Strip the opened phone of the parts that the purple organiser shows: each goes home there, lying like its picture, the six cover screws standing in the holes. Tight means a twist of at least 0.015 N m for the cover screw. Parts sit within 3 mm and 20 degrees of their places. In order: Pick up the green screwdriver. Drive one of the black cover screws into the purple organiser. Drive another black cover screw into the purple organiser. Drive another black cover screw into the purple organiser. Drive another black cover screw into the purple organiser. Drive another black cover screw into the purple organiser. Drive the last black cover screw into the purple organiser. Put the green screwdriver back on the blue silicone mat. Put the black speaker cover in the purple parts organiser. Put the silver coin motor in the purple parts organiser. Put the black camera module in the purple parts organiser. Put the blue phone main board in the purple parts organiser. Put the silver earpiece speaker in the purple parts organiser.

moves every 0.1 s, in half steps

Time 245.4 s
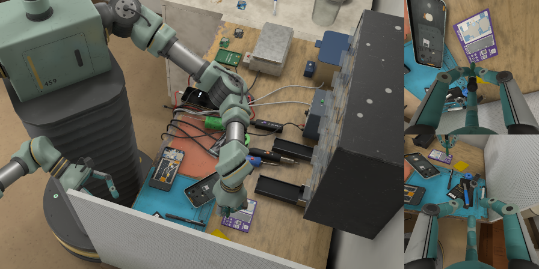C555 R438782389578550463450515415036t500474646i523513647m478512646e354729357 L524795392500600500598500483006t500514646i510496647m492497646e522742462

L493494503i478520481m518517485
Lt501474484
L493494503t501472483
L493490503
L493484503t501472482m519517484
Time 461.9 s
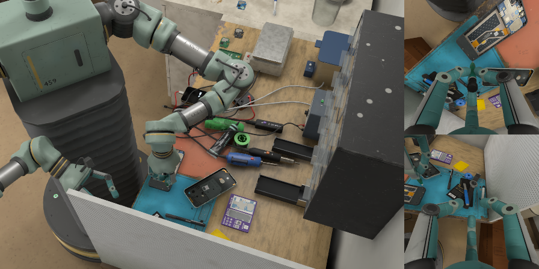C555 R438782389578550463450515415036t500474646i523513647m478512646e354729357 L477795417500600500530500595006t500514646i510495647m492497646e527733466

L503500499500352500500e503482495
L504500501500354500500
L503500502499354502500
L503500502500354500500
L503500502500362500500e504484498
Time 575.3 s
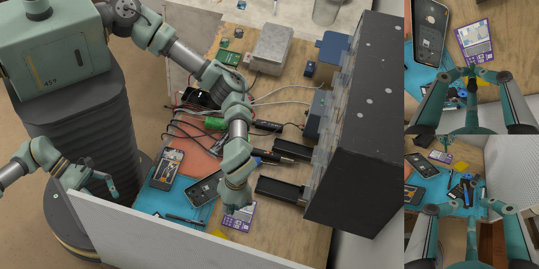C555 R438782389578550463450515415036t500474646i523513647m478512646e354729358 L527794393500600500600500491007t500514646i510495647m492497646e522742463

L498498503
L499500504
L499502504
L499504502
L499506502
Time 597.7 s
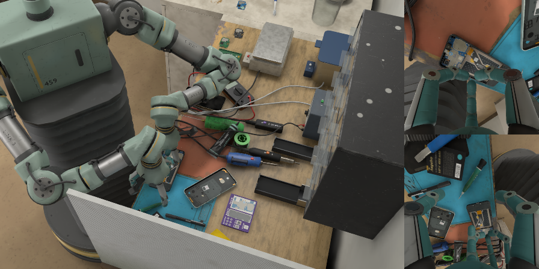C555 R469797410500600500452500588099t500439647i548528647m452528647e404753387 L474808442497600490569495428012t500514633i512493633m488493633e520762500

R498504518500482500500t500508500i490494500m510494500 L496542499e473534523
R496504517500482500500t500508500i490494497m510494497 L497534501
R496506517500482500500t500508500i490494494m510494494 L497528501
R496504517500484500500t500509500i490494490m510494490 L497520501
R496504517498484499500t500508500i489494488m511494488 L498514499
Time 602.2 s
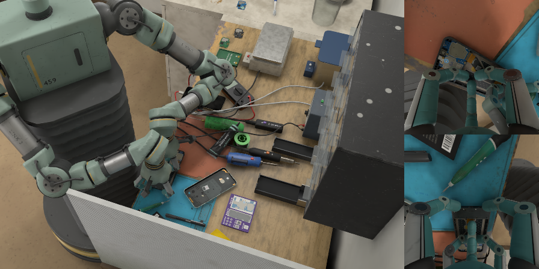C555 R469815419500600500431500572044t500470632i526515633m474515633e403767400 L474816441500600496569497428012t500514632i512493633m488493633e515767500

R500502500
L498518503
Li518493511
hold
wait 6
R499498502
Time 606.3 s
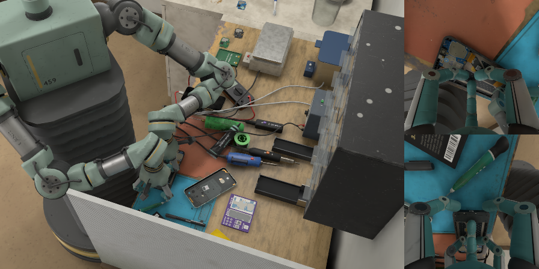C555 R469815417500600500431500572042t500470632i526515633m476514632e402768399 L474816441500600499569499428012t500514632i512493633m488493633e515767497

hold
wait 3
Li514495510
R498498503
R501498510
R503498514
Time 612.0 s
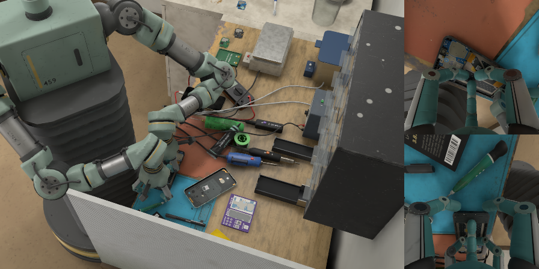C555 R468815416500600500431500572041t500470632i526515633m477513632e402767398 L474816441500600499569499428012t500514632i512493633m488493633e515767497

hold
Rm499501500
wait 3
Li516493510
hold
hold
R498486496 L498514506
R497474491 L498510506
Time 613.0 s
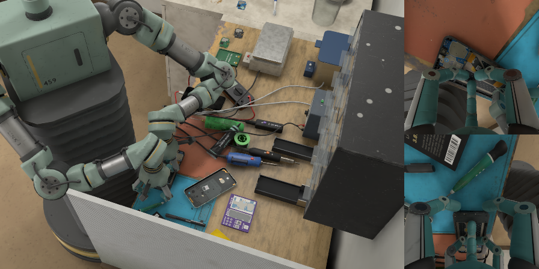C555 R468814416500600500431501572044t500470632i526515633m474515632e402767398 L474816441500600499569499428012t500514632i512493633m488493633e515767497

R490454475 L498506506i515493510
R484440459498498499500e492466454 L498502506
R475428443492488497500e483458441 L498500506
R467428438483476496500e475458439 L498496506
R462436449471460493500e470462443 L498494506
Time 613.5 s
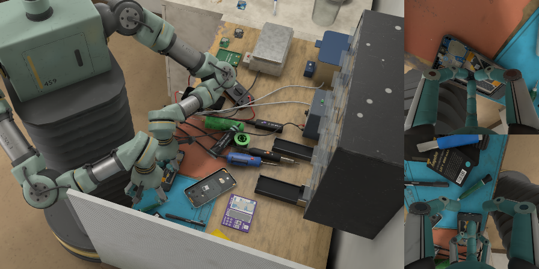C555 R464801406502600494425506566044t500470632i526515633m474515632e399760388 L474815441500600498569499428014t500514632i515492637m488493633e516766497

R458450461462448489500e467462445 L497490508i512494506
R457464474457442489500 L497480508i510495504
R458470477454438489500e461476458 L497472505i507497502
R457476482454438489500e459484464 L495470492i502499500
R457476482454438489500e451496468 L494474480i493503495
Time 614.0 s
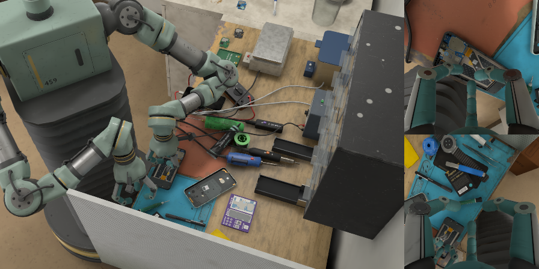C555 R456794399519592467407527523044t500470632i526515633m474515632e391754378 L474811441500600498569499428020t500514632i524488640m488493633e518764496

R457478482455438488500 L494480472i489505493
R459476483455438488500 L492482471503500499500i490504493
R459476483455438488500 L492482471i494503496
R459476483454438489500 L492482471
R457478482454438489500 L492482471
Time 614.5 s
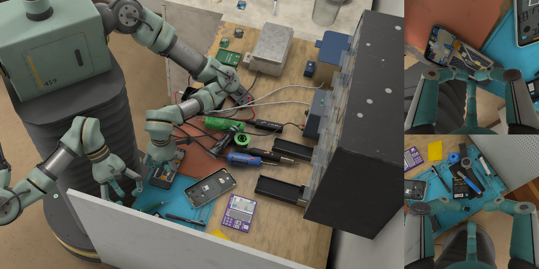C555 R449790395542578454409534475044t500470632i526515633m474515632e377757373 L473808436500600499569500428013t500514632i513493633m488493633e518762488

R458478480453438488500 L494482472
R458476480454438487500 L494482472
R459476478454438487500 L492482471
R459474478455438488500 L492484471501500498500e493496462
R461476479457440489500 L494484472
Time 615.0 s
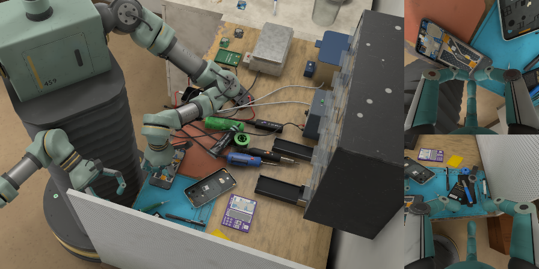C555 R441784390571556457438522425044t500470632i526515633m474515632e356746364 L472805429500600500569499428012t500514632i513493633m488493633e518760480

R473482487469456492500 L496488481
R484490495 L497492491
hold
hold
hold
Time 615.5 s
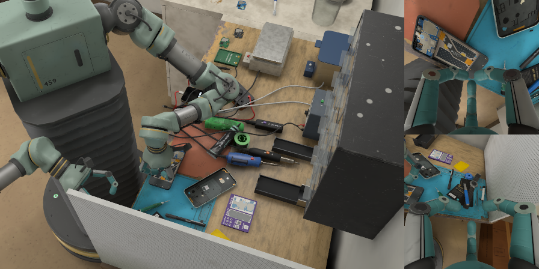C555 R438783389578550463450515414044t500470632i526515633m474515632e346738360 L471804427501600500569500428012t500514632i513493633m488493633e518759477

hold
Lt500504500i504498500m496498500
Lt500513501i511494500m489494500
Lt500515501i513492500m487492500
Lt500512500
hold
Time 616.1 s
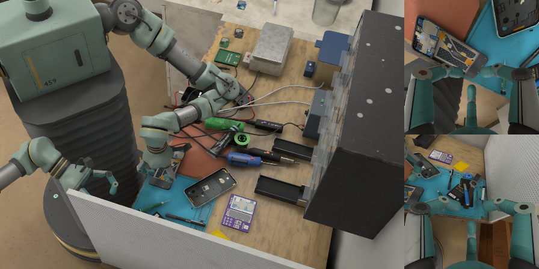C555 R438782389578550463450515415044t500470632i526515633m474515632e346738360 L471804427501600500569499428039t500528633i524486633m477486633e518759477

hold
hold
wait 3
L500498500
hold
hold
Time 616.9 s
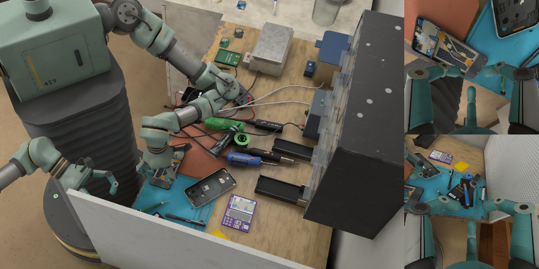C555 R438783389578550463450515415044t500470632i526515633m474515632e346738360 L472804427501600500569500428044t500530633i526485633m474485633e518759477

L499498502
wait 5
L499498502
hold
L497506498500502500500t500497500i495503500m504503500
L494520487500504500500
L490534479t500497500m504503500
L489538476500504500500t500498499i498501499m502501499
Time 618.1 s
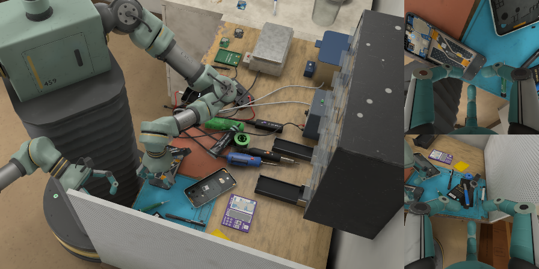C555 R438783389578550463450515415044t500470632i526515633m474515632e346738360 L471808424500600500568500427036t500527633i521487633m478488633e516762476

L492534483t500493497i493504495m507504496
L494526491t500499499i498501499m502501499
L497520498t500496498i492505496m507504496
L497518501t500500502i503499502m498499502
L499514502t500498500i498502499m503502499e485518509
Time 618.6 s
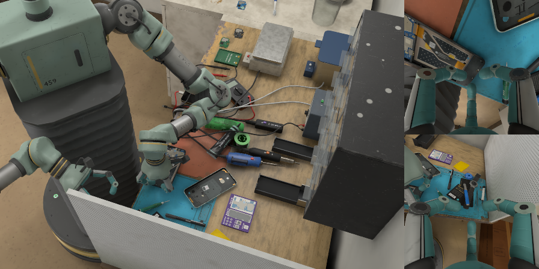C555 R438782389578550463450515415044t500470632i526515633m474515632e346738360 L470814422500600500567500426025t500523631i517490630m483490630e512767477

Lt500500502i505497503m496498503
Li503498502
Lm497498502
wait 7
L499500502
L499502502
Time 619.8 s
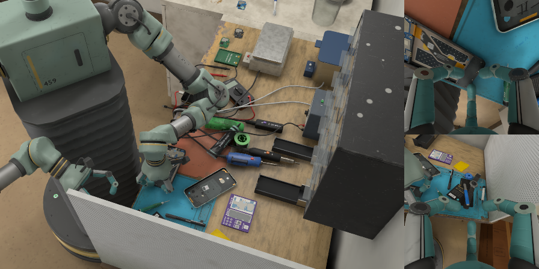C555 R438783389578550463450515415044t500470632i526515633m474515632e346738360 L470814422500600500567500426030t500523633i520488633m480489633e510768478

L499504502
L499504502
hold
L499502502
hold
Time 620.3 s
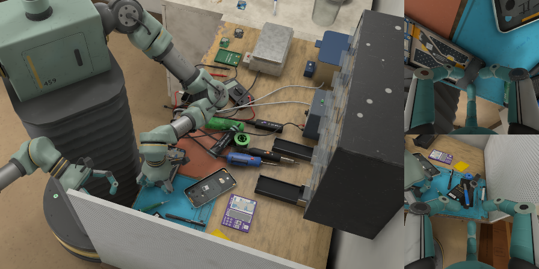C555 R438782389578550463450515415044t500470632i526515633m474515632e346738360 L470815422500600500567500426030t500523633i520488633m480488632e510769478

hold
Lt500495500i496502500m503502500
Lm504502500
Lt500495500i496502500
Lt500501500i499501499m500501500
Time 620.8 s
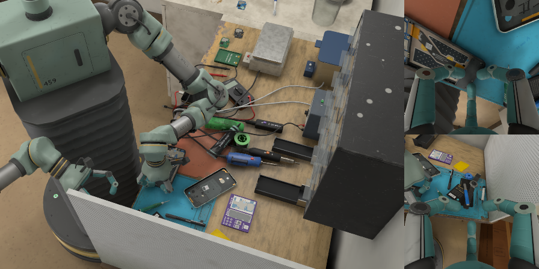C555 R438783389578550463450515415044t500470632i526515633m474515632e346738360 L470815422500600500567500426024t500518632i519489633m483490632e510769478

Lt500500499i496502497m502501499
Lt500499499i494503496m504502498
Lt500498499
Lt500498499
Lt500498499i494503497m502501499
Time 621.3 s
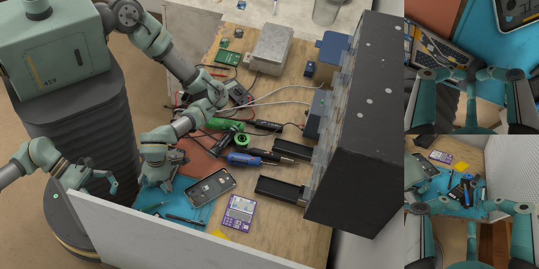C555 R438783389578550463450515415044t500470632i526515633m474515632e346738360 L470816422500600500567500426018t500517631i516491631m487492630e510769479

Lt500499501i497502499m500500501
Lt500500501i498501500m499500501
hold
Lt500500501i498501500m500500501
hold
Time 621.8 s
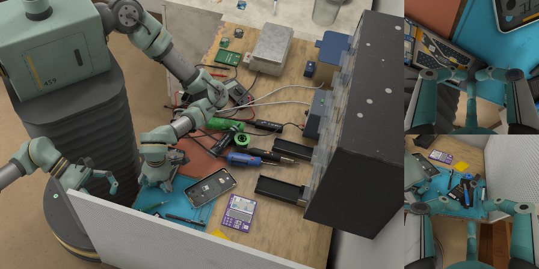C555 R438782389578550463450515415044t500470632i526515633m474515632e346738360 L470816422500600500567500426016t500516631i514492632m487492630e510769478

L499496502
L499494502t500499500
L499492502i497502498
L500490500i498502499
L500490500
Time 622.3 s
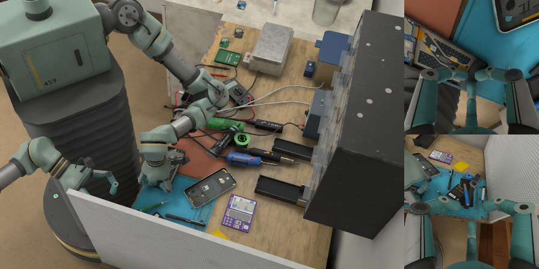C555 R438783389578550463450515415044t500470632i526515633m474515632e346738360 L470815422500600500567500426014t500515631i514492632m487492631e510769478

hold
L499494502t500502501i502498501m498499501
hold
Li502498501
Lm499500501
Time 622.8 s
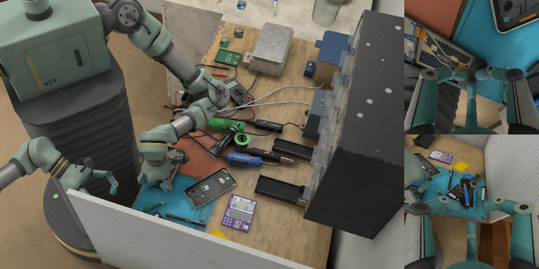C555 R438783389578550463450515415044t500470632i526515633m474515632e346738360 L470814422501600500567500426017t500517632i514492632m486492632e511768478

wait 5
L499492502500510500500t500504500i504498500m497498500
L499488502500522500500t500506500i506497500m495497500
L498488503500552500500m495497500
L499492504500580500500e493508503
L498496506500602500500e488516507
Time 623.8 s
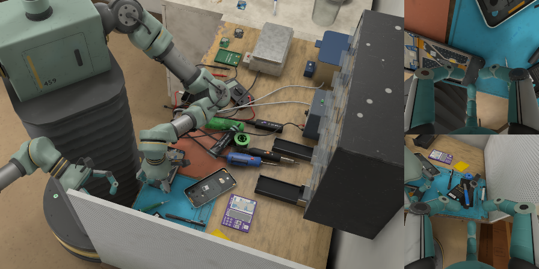C555 R438783389578550463450515415044t500470632i526515633m474515632e346738360 L470813423500600500547500412029t500523632i520489632m480489632e511767477

L498496506500610500500
L498498506500610500500
L501500506500604500500e486518507
L499508504500572500500
L501510503500538500500
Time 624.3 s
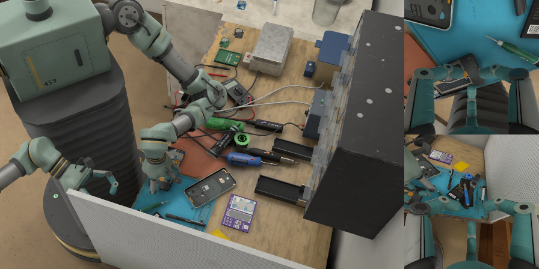C555 R438783389578550463450515415044t500470632i526515633m474515632e346738360 L470813423500600500474500403030t500523632i520488632m480489633e508771480

L499508502500512500500
hold
hold
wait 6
L499498504t500503500i503498500m497498500
L501498506
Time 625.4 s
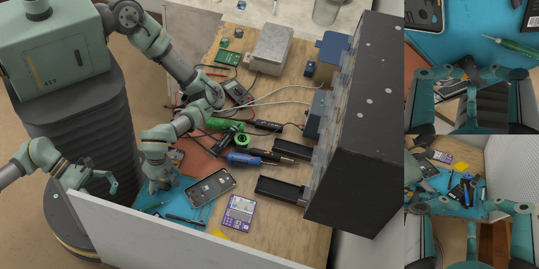C555 R438783389578550463450515415044t500470632i526515633m474515632e346738360 L470814423500600500469500405031t500523632i521488632m479488633e507772480

hold
L499498504
hold
hold
L499500502
hold
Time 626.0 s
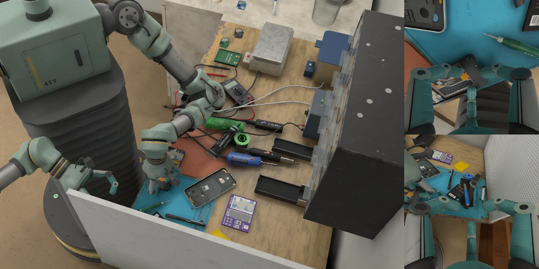C555 R438783389578550463450515415044t500470632i526515633m474515632e346738360 L470815424500600500469500405037t500526632i523487632m477487633e507772481

L499502502
L499502502
L499502502
L499502502
Lt500501501
